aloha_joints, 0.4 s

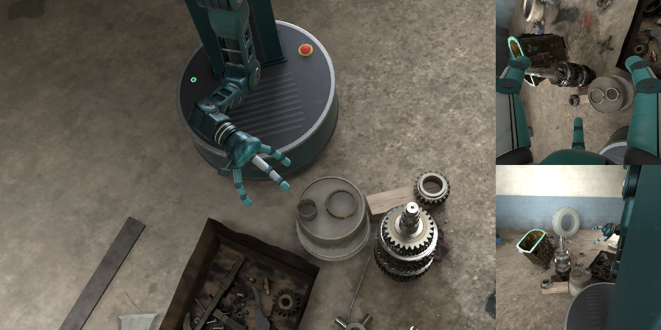R joints 30 -2 132 73 -71 134, 476 3 526, 63 44 -64, -53 -36 -77, 148, tips 0 -84 153, 73 42 153, -73 42 153. Torso joints 184. Camera 1080 77 1909, -43 -8 -90, 19 97 -18
[0.525, -0.030, 2.310, 1.272, -1.239, 2.331, 1.00, 0.000, -0.084, 0.153, 0.073, 0.042, 0.153, -0.073, 0.042, 0.153, 0.184]

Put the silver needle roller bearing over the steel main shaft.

[0.525, -0.021, 2.322, 1.265, -1.245, 2.353, 1.00, 0.000, -0.084, 0.153, 0.073, 0.042, 0.153, -0.073, 0.042, 0.153, 0.141]
